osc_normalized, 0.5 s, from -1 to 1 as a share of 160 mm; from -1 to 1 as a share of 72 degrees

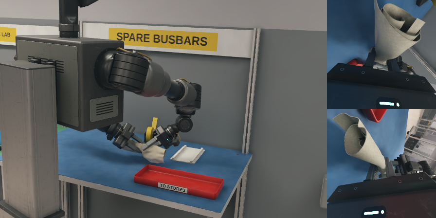R 469 15 949, -60 55 -59, -71 -2 70, 21. L 473 51 949, 60 -55 -58, 71 3 70, 31. Base. Camera -697 -1003 1514, 76 60 -23, 63 -78 4

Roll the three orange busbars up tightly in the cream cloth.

[-0.003, -0.002, 0.002, -0.003, -0.001, 0.001, 0.35, 0.002, 0.000, 0.003, 0.000, 0.002, 0.001, 0.61, 0.000, 0.000, 0.000]
